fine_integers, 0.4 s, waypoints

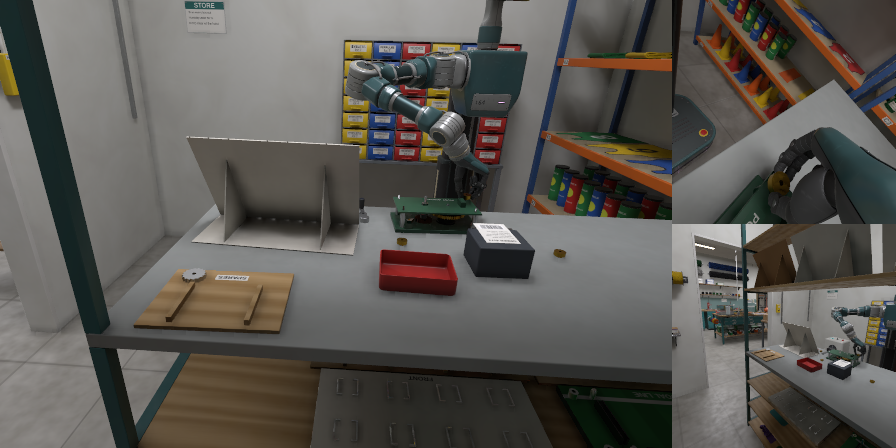R 427 -149 83, 1 -1 -100, -22 97 -1, 18, tips 15 30 124, 23 64 125, 6 62 124, -10 41 62, -21 39 56. Base. Camera 1528 -601 455, -92 5 -39, 5 100 2
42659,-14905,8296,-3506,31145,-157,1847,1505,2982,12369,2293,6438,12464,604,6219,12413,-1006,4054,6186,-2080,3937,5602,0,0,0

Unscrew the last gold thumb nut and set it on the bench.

42601,-14731,8261,-16113,26907,-125,366,1650,4971,11675,2199,5379,12173,584,5488,12125,-1001,4145,5734,-2095,3972,5318,-2,17,-2
